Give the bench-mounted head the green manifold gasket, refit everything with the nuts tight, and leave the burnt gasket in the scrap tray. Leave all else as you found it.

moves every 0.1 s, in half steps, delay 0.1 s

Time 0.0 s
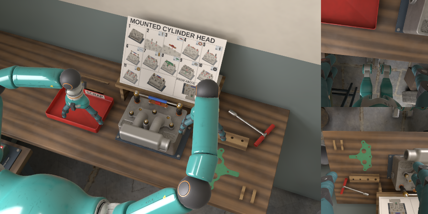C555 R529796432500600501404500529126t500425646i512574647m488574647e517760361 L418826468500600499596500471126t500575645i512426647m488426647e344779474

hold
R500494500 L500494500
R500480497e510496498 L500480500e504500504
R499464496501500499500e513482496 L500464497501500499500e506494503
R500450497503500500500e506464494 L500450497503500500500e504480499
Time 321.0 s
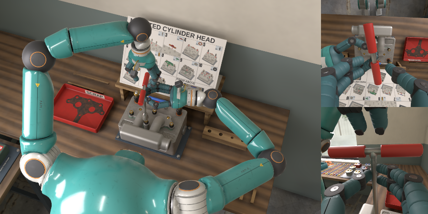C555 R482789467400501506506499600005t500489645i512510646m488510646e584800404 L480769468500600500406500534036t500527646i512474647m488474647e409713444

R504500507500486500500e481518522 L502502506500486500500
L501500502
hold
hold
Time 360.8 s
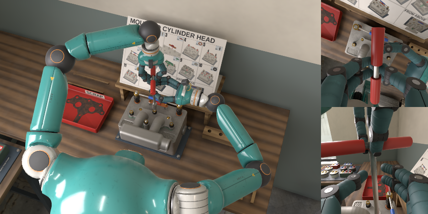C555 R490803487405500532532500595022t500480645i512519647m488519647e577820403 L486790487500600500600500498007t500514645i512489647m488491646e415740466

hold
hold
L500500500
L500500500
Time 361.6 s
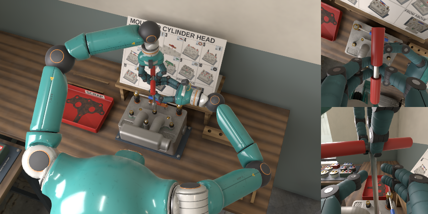C555 R490803487405500532532500595022t500480645i512519647m488519647e577819403 L486790487500600500600500499007t500514645i512489647m488491646e415740466

R501486498t500505500i500494500m500495500 L500498500
Rt500505500i500494500m500495500
Rt500505500i500494500m500495500
Rt500505500i500494499m500495500
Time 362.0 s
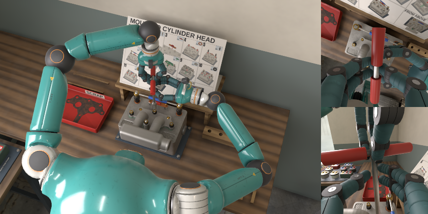C555 R490800486405500532532500595009t500486645i512512647m488513647e577818403 L486790487500600500600500499007t500514645i512490647m488491646e415740466

Rt500501500i500499499m500495500
Rt500506497i500494497m500496498
Rt500512495i500490496m500492496
Rt500517492i500486494m500488494
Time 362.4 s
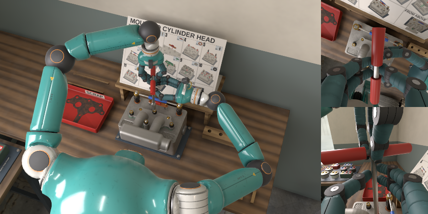C555 R490800486405500532532500595006t500488646i512511647m488511647e577818403 L486790487500600500600500499007t500514645i512490647m488491646e415740466

L500500500t500488495i500512495m500507497
Lt500496498i500504498m500502499
Lt500501500i500499500m500499500
Lt500502500i500498500m500498500
Lt500503500i500497500m500497500
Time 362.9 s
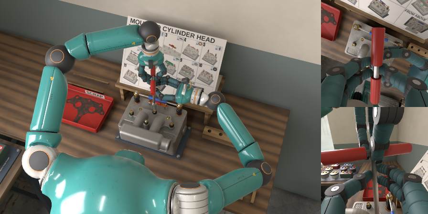C555 R490800486405500532532500595004t500489645i512510647m488511646e577818403 L486791487500600500600500499010t500516646i512488647m488490647e415740466

Lt500504500i500496500m500496500
Lt500512500i500487500m500486500
Lt500510500m500486500
Lt500507500
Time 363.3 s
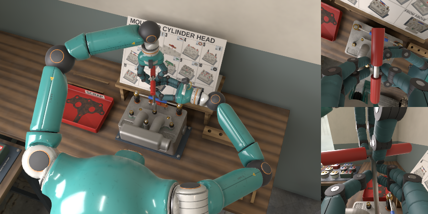C555 R490801486405500532532500595004t500489645i512510647m488511646e577818403 L486790487500600500600500499029t500525646i512478647m488480647e415740466

hold
hold
hold
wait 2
R498506501500502500500 L500492492500532500500
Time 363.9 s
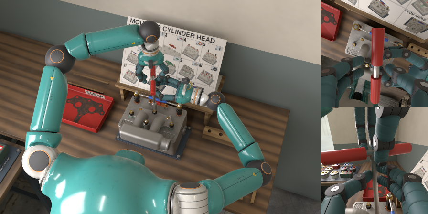C555 R490800486405500532532500595004t500489645i512510647m488511646e577818403 L486790487500600500600500499036t500527646i512474647m488474647e415740466

R498514501 L500486485500560500500
R498512501500502500500 L501502489500546500500
L501524496500518500500
R500504500 L500526500
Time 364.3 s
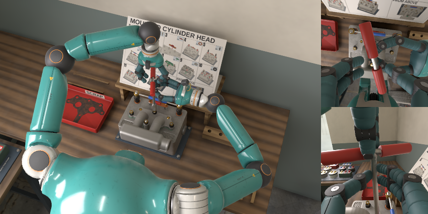C555 R490803487406500533533500594004t500489645i512510647m488511646e577819402 L487791485500600500595500469036t500527646i512474647m488474647e414742467

R500508500 L498516501
R500508500 L500510500
R500508500 L500508500
R500508500 L500508500
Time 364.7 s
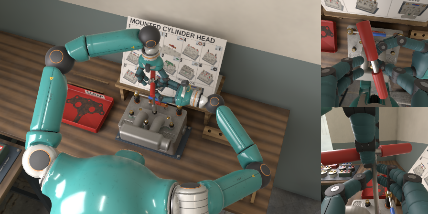C555 R490804487406500533533500594004t500489645i512510647m488511646e577821402 L486794485500600500595500469036t500527646i512474647m488474647e414743468

R500508500 L500510500
R500512500 L500512500
R500514500 L500514500
R500510500 L500510500
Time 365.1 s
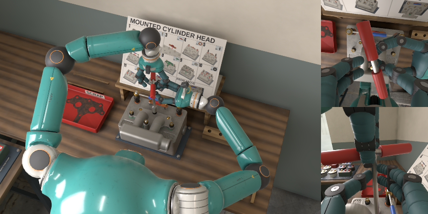C555 R490807487406500533533500594004t500489645i512510647m488511646e576822401 L486797485500600500595500469036t500527646i512474647m488474647e413744469

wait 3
Rt500508497i500493498m500494498
R502500499t500501500i500499500m500499500
Rt500498500i500502500m500502500 L498502501
Rt500497500i500503500m500503500 L499502502500506500500
